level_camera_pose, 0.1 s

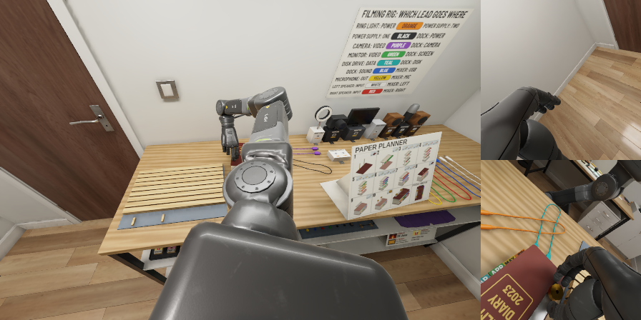R -28 529 588, 0 100 0, 20 0 -98, 29, tips 15 25 125, 24 69 126, 6 69 126, -10 41 64, -21 39 59. L -347 105 -353, 0 100 0, 97 0 -22, 96, tips 15 12 123, 21 -106 124, 4 -106 125, -13 -107 122, -28 -104 102. Base. Head -77 44. Camera 620, 1 69 72, 100 -1 0
R493632397500600500520500402029t500500500i500500500m500500500r500500500l500500500 L413526162500600500597500478096t500500500i500500500m500500500r500500500l500500500 B500500500 E500500

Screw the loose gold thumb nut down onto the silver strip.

R493631397500600500561500420029r500499501
